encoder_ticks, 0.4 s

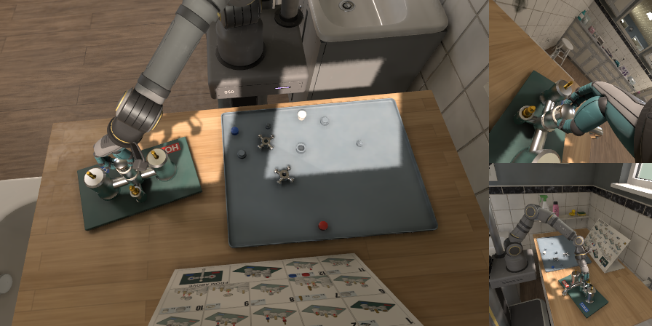R joints -10 30 -46 99 -18 43 76, 432 -296 965, 0 0 -100, -7 -100 0, 26, tips 12 20 104, 20 58 105, 5 59 105. Torso joints 538. Base. Camera 747 -16 1600, -42 0 -91, 7 100 -3
1936,2385,1522,3180,1848,2543,2916,26,12,20,104,20,58,105,5,59,105,538,0,0,2048

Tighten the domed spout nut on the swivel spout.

1938,2438,1513,3117,1886,2635,2998,10,17,54,90,18,42,100,5,42,98,538,0,0,2048
